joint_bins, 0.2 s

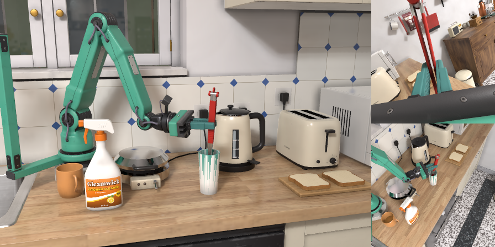R joints -12 18 142 -71 -169, 486 102 232, 98 21 3, 21 -96 -18, 12. Camera 990 -870 491, -51 83 -23, 85 52 0

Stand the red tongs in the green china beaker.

128 147 127 111 127 13
